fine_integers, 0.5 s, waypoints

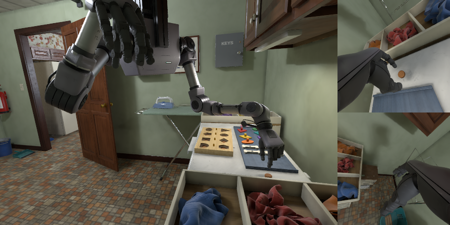R 487 -386 488, 0 0 -100, 100 0 0, 96, tips 15 -12 123, 26 105 124, 5 106 125, -16 106 122, -40 102 103. L 540 205 65, 2 -2 -100, -78 63 -2, 29, tips 15 -16 125, 23 -77 126, 5 -43 74, -11 -40 66, -27 -38 59. Base. Camera 797 -548 460, -75 62 -22, 64 76 -5
48659,-38645,48828,22196,22204,7,9600,1500,-1206,12306,2592,10542,12444,500,10633,12532,-1610,10618,12174,-3972,10202,10319,53982,20477,6470,-13516,28248,-347,2896,1472,-1619,12463,2318,-7702,12609,500,-4328,7401,-1134,-4042,6596,-2707,-3775,5938,0,0,0

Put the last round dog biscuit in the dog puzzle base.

48648,-38642,48825,22200,22226,12,9600,1499,-1201,12307,2592,10539,12445,500,10631,12533,-1610,10615,12175,-3972,10200,10320,55794,18991,3243,-11895,28964,-501,2919,1485,-1638,12463,2336,-7629,12607,500,-4337,7349,-1147,-4037,6543,-2714,-3783,5902,-13,11,0
